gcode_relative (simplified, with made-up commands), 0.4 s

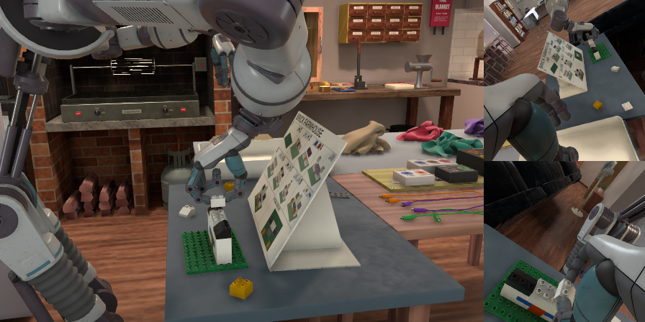R 317 -287 888, 0 0 -100, -97 24 0, 14, tips 24 34 133, 26 80 135, 9 56 79. L 580 296 1107, 0 0 -100, -1 100 0, 46, tips 21 -25 153, 33 -91 155, 9 -91 154. Base. Camera -3 -1130 1224, 40 88 -26, 91 -42 -2

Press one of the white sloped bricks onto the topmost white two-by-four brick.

T1 G91 G1 X-0.7 Y-1.6 Z-7.5 A0.0 B0.0 C0.0 S0.0
T2 G91 G1 X0.0 Y0.0 Z0.0 A0.0 B0.0 C0.0 S46.1
